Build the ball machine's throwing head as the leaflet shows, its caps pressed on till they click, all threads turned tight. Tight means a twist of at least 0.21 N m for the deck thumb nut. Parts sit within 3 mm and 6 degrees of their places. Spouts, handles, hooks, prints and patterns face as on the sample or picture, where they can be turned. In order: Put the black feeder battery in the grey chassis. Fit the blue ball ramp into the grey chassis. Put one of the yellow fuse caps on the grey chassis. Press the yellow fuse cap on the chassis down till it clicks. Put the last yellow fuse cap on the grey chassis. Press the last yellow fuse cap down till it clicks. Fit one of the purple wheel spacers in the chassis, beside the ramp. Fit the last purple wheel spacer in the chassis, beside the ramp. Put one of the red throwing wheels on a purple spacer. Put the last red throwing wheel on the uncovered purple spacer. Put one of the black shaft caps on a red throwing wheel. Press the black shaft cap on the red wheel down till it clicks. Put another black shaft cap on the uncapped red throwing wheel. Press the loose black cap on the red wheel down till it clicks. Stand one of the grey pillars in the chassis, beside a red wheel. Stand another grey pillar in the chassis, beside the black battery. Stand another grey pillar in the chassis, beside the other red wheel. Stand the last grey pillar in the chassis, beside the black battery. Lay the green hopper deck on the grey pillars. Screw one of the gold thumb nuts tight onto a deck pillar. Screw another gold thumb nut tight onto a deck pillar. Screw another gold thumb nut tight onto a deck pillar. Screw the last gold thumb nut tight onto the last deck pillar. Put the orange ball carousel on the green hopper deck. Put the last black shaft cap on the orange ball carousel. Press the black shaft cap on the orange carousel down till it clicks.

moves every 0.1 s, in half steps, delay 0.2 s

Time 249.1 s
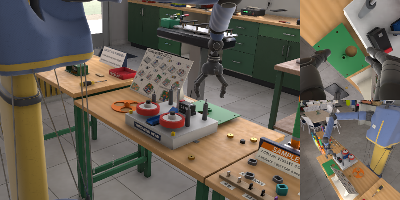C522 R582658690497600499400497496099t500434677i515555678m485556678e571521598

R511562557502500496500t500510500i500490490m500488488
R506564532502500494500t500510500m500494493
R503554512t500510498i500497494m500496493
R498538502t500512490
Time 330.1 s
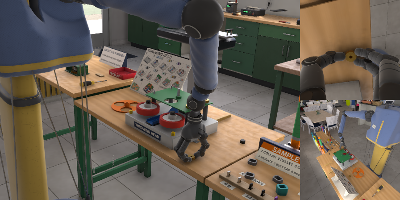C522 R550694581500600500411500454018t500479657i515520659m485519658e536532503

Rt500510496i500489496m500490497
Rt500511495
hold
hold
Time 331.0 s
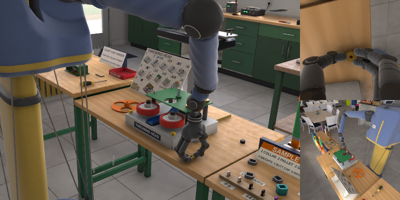C522 R550694581500600500411500454016t500480657i515519659m485518659e536532503

Rt500510495i500490496m500492496
Rt500512494i500489495m500490495
Ri500488495
R498488500
R496468500
R496438502
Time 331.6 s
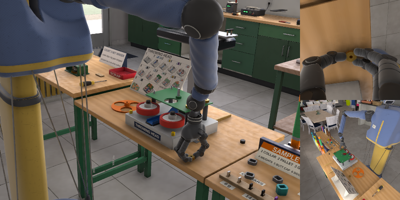C522 R550694581500600500411500454016t500480657i515519660m485517659e536532503

R494412506498498500500
R491396515498494500500
R487392525500490500500
R482396537500486500500
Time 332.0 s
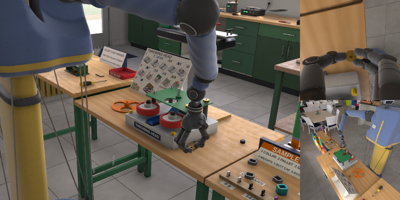C522 R549678583501600500412501453016t500480657i515519660m485517659e530527496

R477404551498480500500
R472416568498472502500
R467434580498468502500t500511495i500489495m500491496e545492544
R461452588498464502500
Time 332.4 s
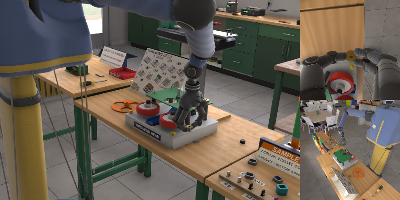C522 R545658592501600500419501441016t500480657i515519660m485517659e530524496

R461468590500462500500
R459480589500462500500
R459484587500464500500
R457484589500464502500e559502591
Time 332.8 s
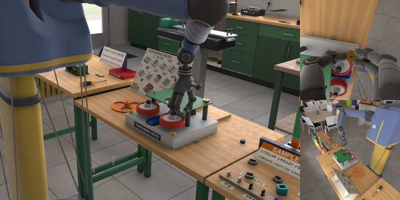C522 R537651613501600500441501420016t500480657i515519660m485518659e543524511

R459486589500464502500e558498597
R461484590500462500500
R459486589500462500500
R459484589500464500500
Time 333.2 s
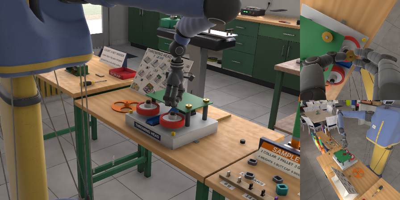C522 R529648631501600500464500407016t500480657i515519660m485518659e556525532

R459486589500464502500
R461484590500462502500e534496610
R459486589500462500500e533472622
R459486591502464500500e527466621
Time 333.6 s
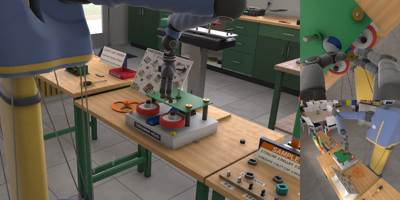C522 R522646647500600500487500401016t500480657i515519660m485518659e566525556

R461488588502464500500e521482613
R461488586500462500500
R461490584500464500500
R463498582502466500500
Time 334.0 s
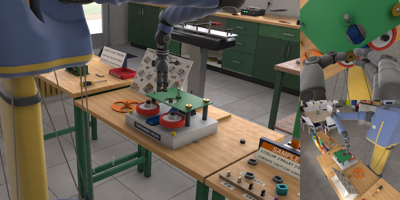C522 R514644665501600500514500401016t500480657i515519660m485518659e571521583

R466514568500472500500
R477518547500480500500
R487522525502490500500
R494520506502496500500
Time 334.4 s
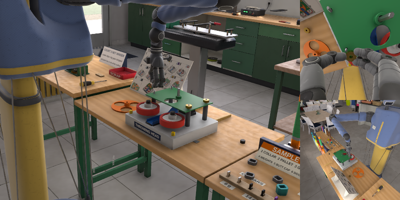C522 R508646680501600500534499406016t500480657i515519660m485518659e571523603

hold
hold
hold
hold
